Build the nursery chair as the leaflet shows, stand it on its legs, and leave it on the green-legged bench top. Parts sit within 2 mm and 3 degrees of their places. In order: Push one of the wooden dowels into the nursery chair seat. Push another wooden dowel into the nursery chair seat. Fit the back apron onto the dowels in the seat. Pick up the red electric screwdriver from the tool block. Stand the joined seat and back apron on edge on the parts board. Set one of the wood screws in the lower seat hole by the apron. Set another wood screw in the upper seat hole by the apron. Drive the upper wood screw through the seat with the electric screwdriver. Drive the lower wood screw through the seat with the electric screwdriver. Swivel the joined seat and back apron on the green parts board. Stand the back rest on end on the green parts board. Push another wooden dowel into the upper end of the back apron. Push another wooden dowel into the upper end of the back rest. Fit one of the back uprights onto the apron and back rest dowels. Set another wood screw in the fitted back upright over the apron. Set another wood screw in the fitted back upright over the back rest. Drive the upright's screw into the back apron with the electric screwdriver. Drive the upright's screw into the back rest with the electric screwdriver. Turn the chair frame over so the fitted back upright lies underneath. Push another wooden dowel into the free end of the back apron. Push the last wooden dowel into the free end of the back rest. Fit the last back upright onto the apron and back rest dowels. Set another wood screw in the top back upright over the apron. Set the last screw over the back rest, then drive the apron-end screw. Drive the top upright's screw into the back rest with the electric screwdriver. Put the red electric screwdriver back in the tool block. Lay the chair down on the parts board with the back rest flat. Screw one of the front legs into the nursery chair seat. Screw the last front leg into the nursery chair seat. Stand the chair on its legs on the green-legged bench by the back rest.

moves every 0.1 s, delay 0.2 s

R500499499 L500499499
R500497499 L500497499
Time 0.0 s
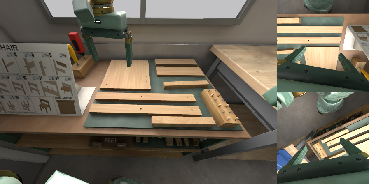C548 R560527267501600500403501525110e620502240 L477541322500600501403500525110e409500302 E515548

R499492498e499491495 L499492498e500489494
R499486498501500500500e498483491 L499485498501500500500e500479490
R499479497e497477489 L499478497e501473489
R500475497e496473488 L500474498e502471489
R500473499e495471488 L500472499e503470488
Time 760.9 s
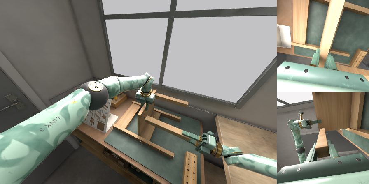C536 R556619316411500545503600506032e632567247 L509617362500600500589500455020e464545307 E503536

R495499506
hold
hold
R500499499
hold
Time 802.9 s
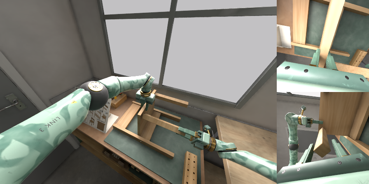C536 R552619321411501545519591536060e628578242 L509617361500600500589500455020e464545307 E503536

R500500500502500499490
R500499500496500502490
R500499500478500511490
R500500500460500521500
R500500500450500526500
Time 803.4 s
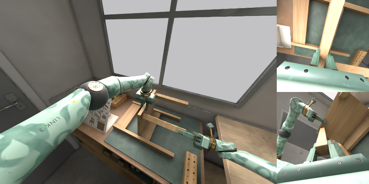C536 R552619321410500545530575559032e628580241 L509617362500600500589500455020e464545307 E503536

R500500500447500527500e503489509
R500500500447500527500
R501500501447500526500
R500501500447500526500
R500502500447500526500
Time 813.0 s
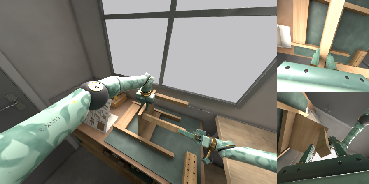C536 R553619321410500544469429437060e630568253 L509617362500600500589500455020e464545307 E503536

R500500499553501473500
R500499499553500473500e500505495
R500499500552500473500
R500500500552500473500
R500500499552500473500
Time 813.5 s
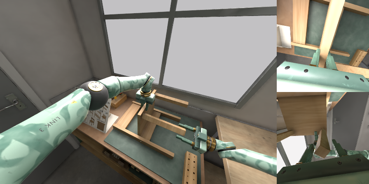C536 R553619321410500544457527414060e630572249 L509617362500600500589500455020e464545307 E503536

R500500499553500473500
R500499499553500473500
R500500499553501473500
R500500499553501473500
R500500499553500473500e497507494
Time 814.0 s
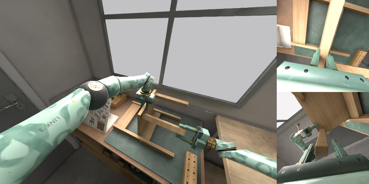C536 R553619321410501544491598480060e629576245 L509617361500600500589500455020e464545307 E503536

R500499499549500475460
R500499499531500484460
R500500499512500494460
R500500500502500499490
R500500500496500502490
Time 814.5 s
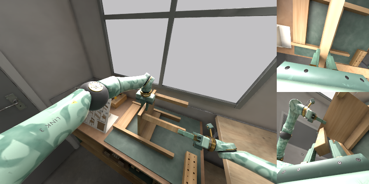C536 R552619321411500545530575559032e628580241 L509617362500600500589500455020e464545307 E503536

R500500500478500511490
R500500500459500521500
R501500501449500526500
R501500501447500527500
R501501501447500527500
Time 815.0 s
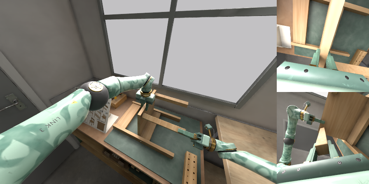C536 R552619321410500544518592536032e628579242 L509617362500600500589500455020e464546307 E503536

R501501501447500527500
R501502501446500527500e503488510
R501502501446500527500
R501503501446500526500
R500503500446500526500
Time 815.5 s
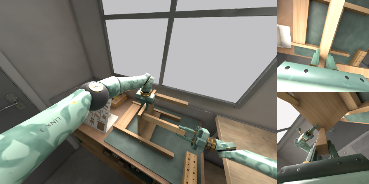C536 R552619321410499544473579446032e629574247 L509617362500600500589500455020e464546307 E503536

R500504500446500526500
R500504500446499526500
R500504499446499527500
R499504498447499526500
R499504498447499526500e499492510
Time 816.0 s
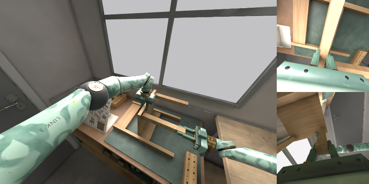C536 R553618321410499544456484411032e630570250 L509617362500600500589500455020e464545307 E503536

R499503498447499527500e499491511
R499503497446499527500
R499503497446499527500 L500500499
R498502497447499528500
R498501497447499527500
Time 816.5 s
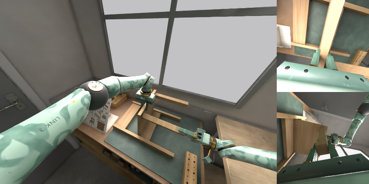C536 R553619322411500545485406470032e630566255 L509617361500600501589500455020e464545307 E503536

R498501497447499528500
R499501497450499526528e497492511
R499499497468499517500
R499499498488500507500
hold
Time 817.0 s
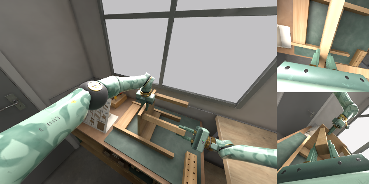C536 R553620321410500544529424559037e629563259 L509617361500600501589500455020e464545307 E503536

R500500499500500500500
hold
hold
hold
R500499500521500489500
R500499500542500478500
